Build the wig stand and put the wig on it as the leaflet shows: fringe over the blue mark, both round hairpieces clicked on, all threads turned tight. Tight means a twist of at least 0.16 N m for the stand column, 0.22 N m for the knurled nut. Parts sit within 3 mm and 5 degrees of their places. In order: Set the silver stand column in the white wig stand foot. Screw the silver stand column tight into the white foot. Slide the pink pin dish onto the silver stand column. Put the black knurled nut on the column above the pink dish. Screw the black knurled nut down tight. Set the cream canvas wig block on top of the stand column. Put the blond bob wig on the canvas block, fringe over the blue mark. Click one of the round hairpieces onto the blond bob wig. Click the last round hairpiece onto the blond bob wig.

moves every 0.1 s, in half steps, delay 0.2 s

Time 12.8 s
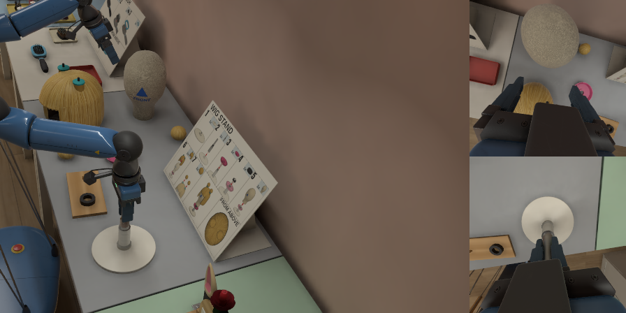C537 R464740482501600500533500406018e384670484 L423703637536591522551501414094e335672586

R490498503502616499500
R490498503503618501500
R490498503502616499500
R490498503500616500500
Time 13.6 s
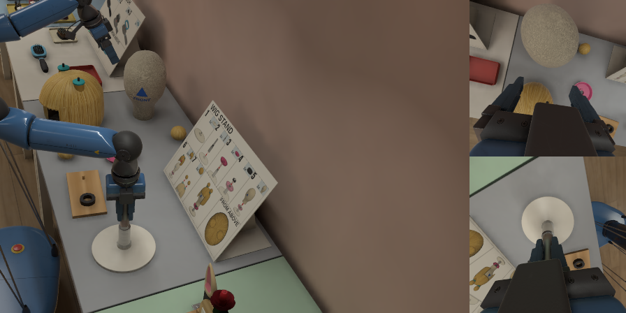C537 R464740482500600499401500487018e384670484 L423703637536591522550501414094e335672586

R495498504500616500500
R497498503500616500500
R499498503500618500500
R499498503500610500513
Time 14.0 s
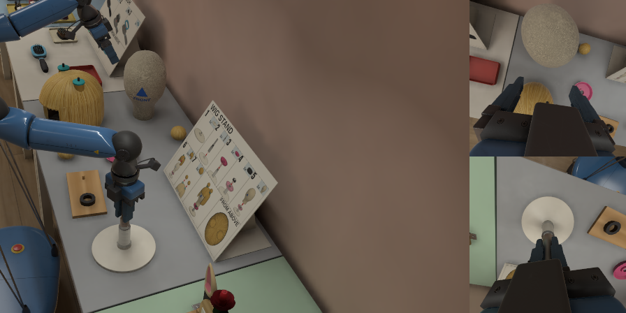C537 R463740482500600499427500569018e384670484 L423703637536591522550500414094e335672586

R501498502500568500500
hold
hold
R497500499500500500500
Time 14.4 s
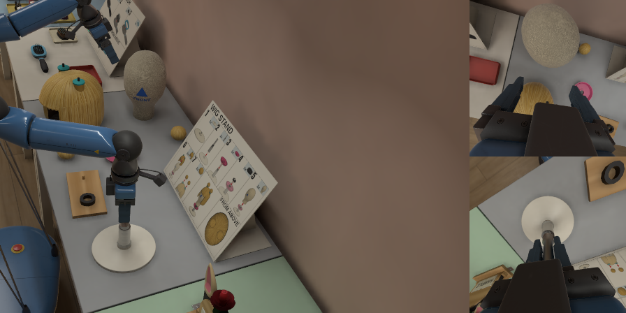C537 R463740483499600500482500598031e384670484 L423703637536591522551500414094e335672586

hold
hold
R500500500
hold
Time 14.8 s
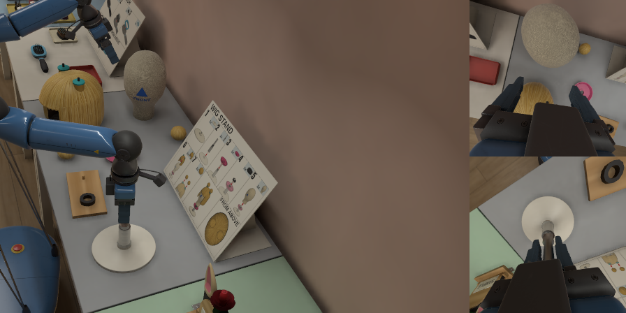C537 R463740483499600500483500598031e384670484 L423703637536591522551500414094e335672586

R500500500500492500500
R500500500500450500500
R500500500500406500500
R500500500500386500500
R500498500500384500500
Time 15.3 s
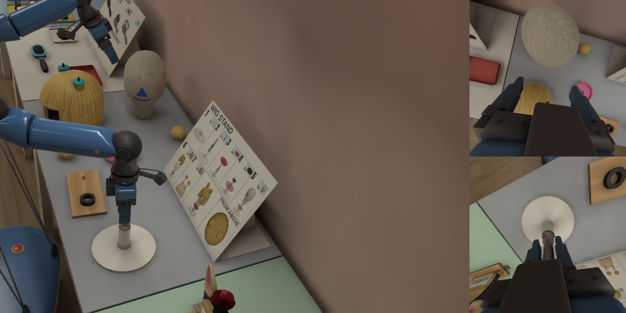C537 R463740483499600500475500597031e384670484 L423703637536591522551500414094e335672586

R500498500500382500500
R500500500500382500500
R500500500500382500500
R500500500500382500500
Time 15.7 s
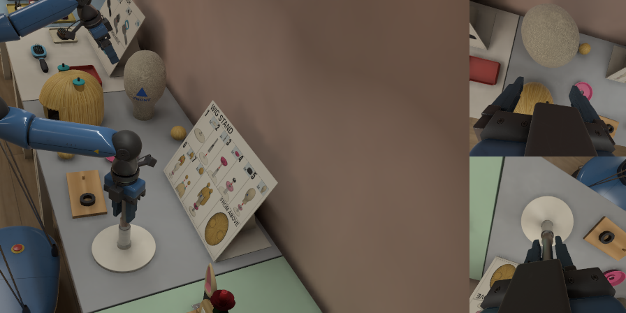C537 R463740483500600499406500534031e384671484 L423703637536591522551500414094e335672586

R500500500500384500500
R500498500500384500500
R500498500500382500500
R500500500500382500500
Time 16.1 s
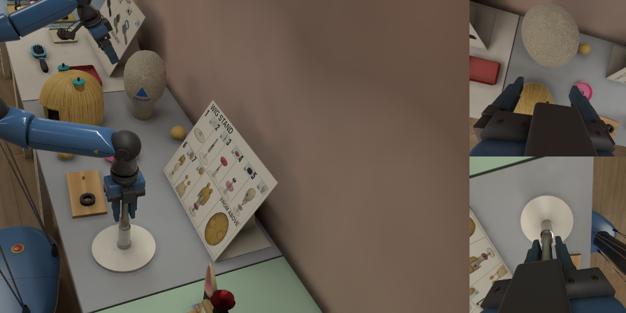C537 R463740483500600499409500458031e383671484 L423703637536591522551500414094e335672586

R500500500500382500500
R500500500500382500500
R500498500500382500500
R500498500500384500500
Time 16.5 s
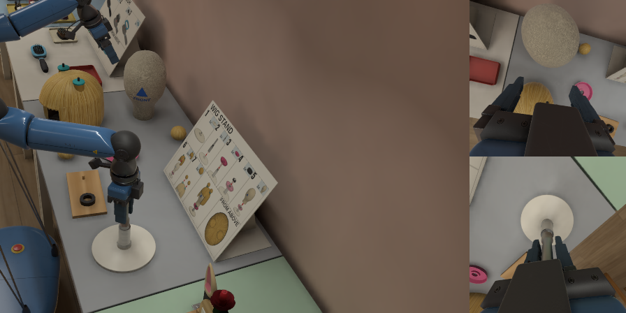C537 R463740483501600500487500401031e383671484 L423703637536591522551500414094e335672586

R500500500500384500500
R498500501500382500500
R500500500500382500500
R500500500500382500500
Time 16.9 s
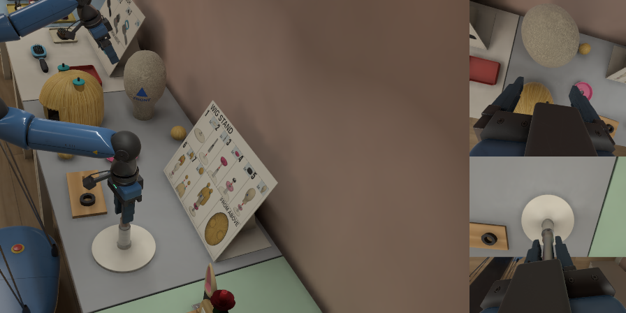C537 R463740483500600501569500428031e383671484 L423703637536591522551500414094e335672586

R500498500500384500500
R498500501500392500470
R498500501500432500500
R500500500500476500500
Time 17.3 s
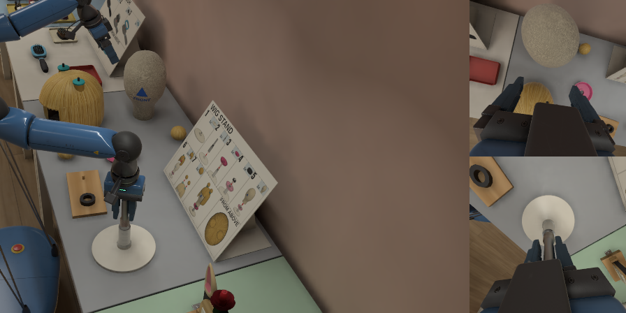C537 R463740483500600501600500509031e384670484 L423703637536591522551500414094e335672586

hold
hold
hold
R495500497498508501500
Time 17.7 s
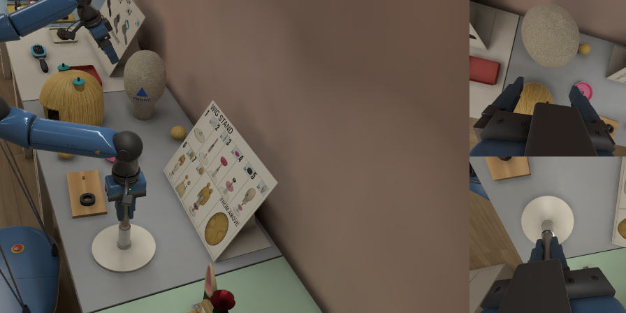C537 R463740483500600501592500539018e384670484 L423703637536591522551500414094e335672586

R495500497498550501500
R495500497498596501500
R495500497498616501500
R495500497501620502500
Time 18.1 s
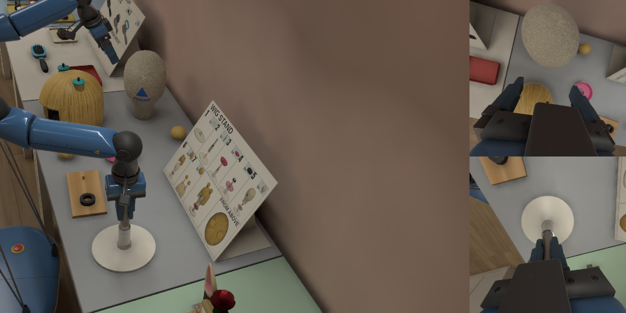C537 R463740483500600501597500524018e384670484 L423703637536591522551500414094e335672586

R495500497501620502500
R495500497501618502500
R495500497501620502500
R495500497501620502500
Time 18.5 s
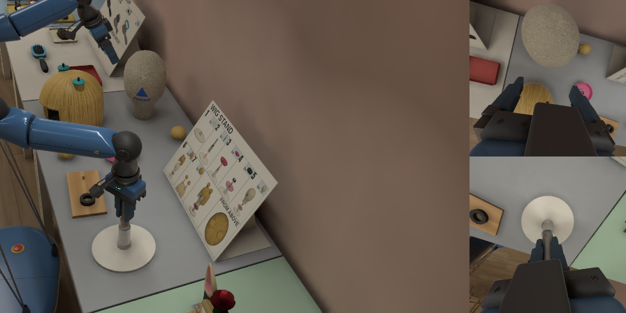C537 R464740483501600501586500450018e384671484 L423703637536591522551500414094e335672586

R496500499501620502500
R494500500501620502500
R494500500501620502500
R494500500503620501500
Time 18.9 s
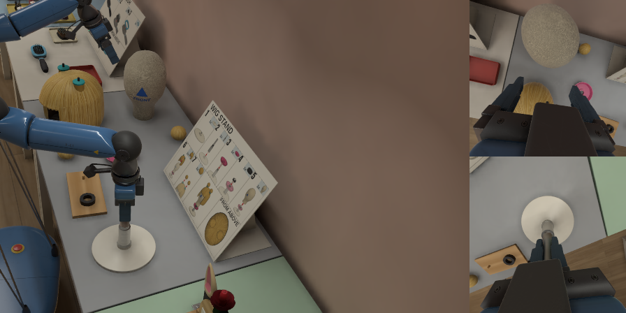C537 R464740483501600500504500400018e384671484 L423703637536591522551500414094e335672586

R494500500502618499500
R494500500502620499500
R494500500502620499500
R496500499502620499500
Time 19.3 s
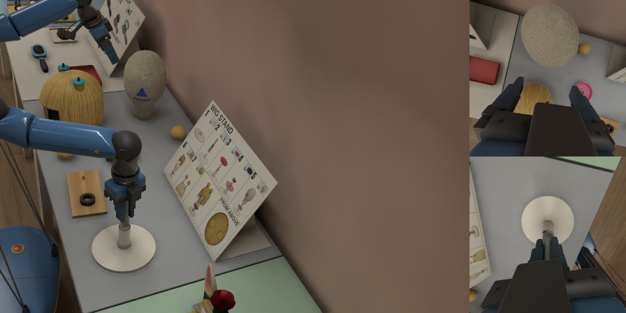C537 R464740483501600499424500435018e384671484 L423703637536591522550500414094e335672586

R496500499502620499500
R496500499500620500500
R496500499500620500500
R496500499500618500500
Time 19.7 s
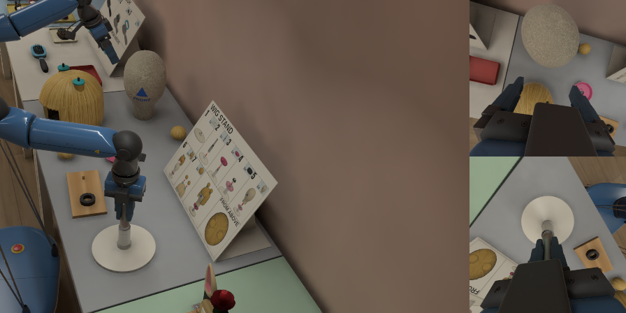C537 R463740483500600499402500518018e384670484 L423703637536591522551500414094e335672586

R496500499499620498500
R496500499499612498512
R496500499499570498500
R497500499499526498500
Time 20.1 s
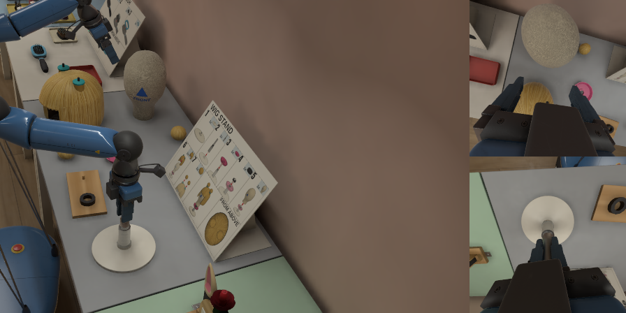C537 R463740483499600499453500588018e384670484 L423703637536591522551500414094e335672586

hold
hold
R498498501
hold
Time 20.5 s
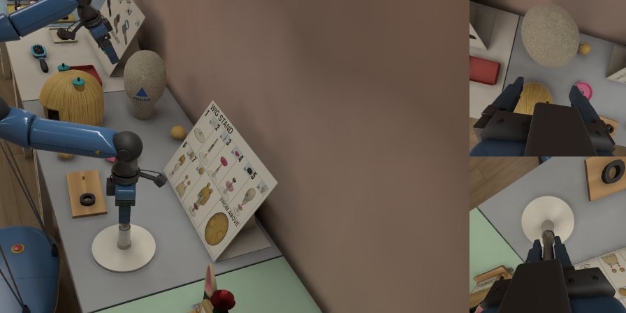C537 R463740483499600500482500598030e384670484 L423703637536591522550500414094e335672586

hold
hold
R502500499500450500500
R500500500500402500500
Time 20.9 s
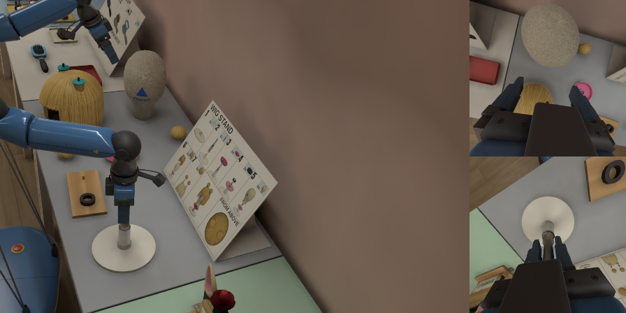C537 R463740483500600499482501598030e384671484 L423703637536591522550500414094e335672586

R500498500500384500500
R500498500500382500500
R500500500500382500500
R500500500500382500500
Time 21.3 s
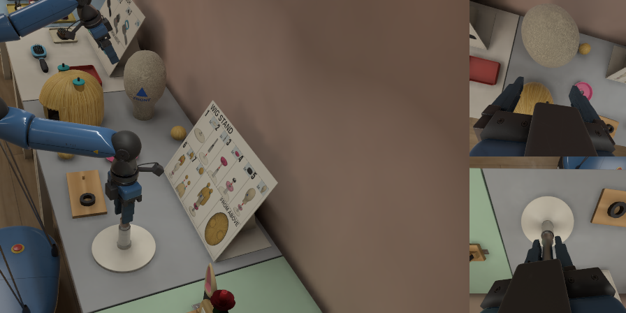C537 R463740483500600499430501572030e384671484 L423703637536591522551500414094e335672586

R500500500500382500500
R500500500500384500500
R500500500500384500500
R500498500500382500500
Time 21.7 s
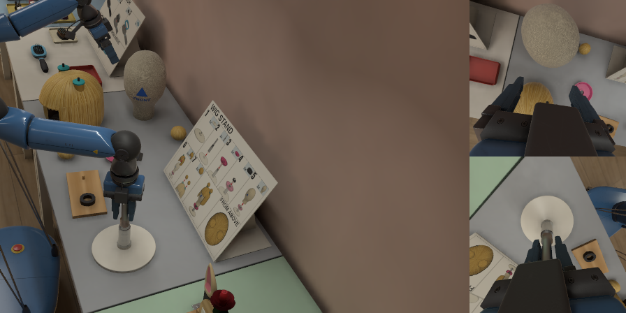C537 R463740483501600499400501501030e383671484 L423703637536591522551500414094e335672586

R500498500500382500500
R500500500500382500500
R500500500500382500500
R500500500500384500500
